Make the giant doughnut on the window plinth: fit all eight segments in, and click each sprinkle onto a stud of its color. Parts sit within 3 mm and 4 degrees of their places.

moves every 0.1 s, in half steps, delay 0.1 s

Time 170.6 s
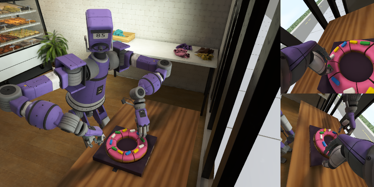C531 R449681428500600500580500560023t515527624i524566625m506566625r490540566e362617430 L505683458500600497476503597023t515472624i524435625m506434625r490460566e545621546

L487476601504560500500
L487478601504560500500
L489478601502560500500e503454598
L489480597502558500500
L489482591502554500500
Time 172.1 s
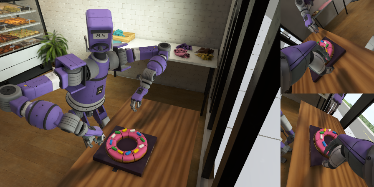C531 R449681428500600500580500560023t515527624i524566625m506566625r490540566e362617430 L500675501500600500559500581023t515472624i524435625m506434625r490460566e546610584

hold
hold
hold
hold
hold
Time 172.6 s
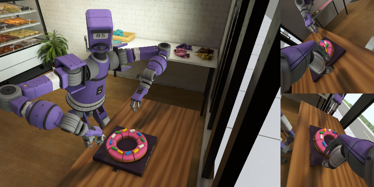C531 R449681428500600500580500560023t515527624i524566625m506566625r490540566e362617430 L500675501500600500559500581023t515472624i524435625m506434625r490460566e546610584

done
